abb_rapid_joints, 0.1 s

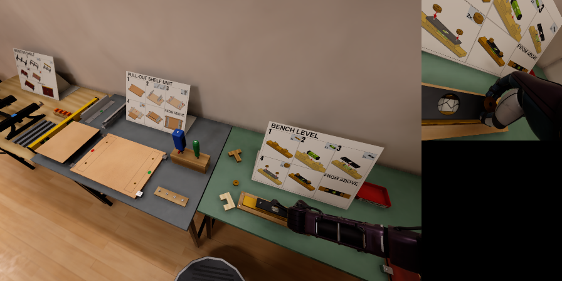R joints 43 56 -100 104 9 -72 127, 378 -286 884, 0 1 -100, 72 -69 -1, 26, tips 12 19 104, 20 58 105, 6 57 105, -9 33 55, -18 33 50. Torso joints 869. Base. Camera 127 8 1585, 64 8 -77, 13 -99 0
MoveAbsJ [43.0,55.9,-99.6,104.3,8.6,-72.2,127.2], vmax, fine, tool0;
g_MoveTo 25.7;
Set_thumb [12.4,19.2,104.1];
Set_index [19.6,57.7,105.1];
Set_middle [5.5,57.3,104.8];
Set_ring [-8.6,33.4,55.1];
Set_little [-17.6,33.0,49.8];
Set_torso [868.6];
Set_base [0.0,0.0,0.0];

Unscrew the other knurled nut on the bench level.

MoveAbsJ [42.9,55.4,-99.4,104.5,8.8,-73.6,127.7], vmax, fine, tool0;
g_MoveTo 25.3;
Set_thumb [12.2,16.2,104.1];
Set_index [19.6,53.8,105.0];
Set_middle [5.5,54.0,104.7];
Set_ring [-8.6,33.3,55.1];
Set_little [-17.3,33.0,50.0];
Set_base [0.0,-0.2,0.0];
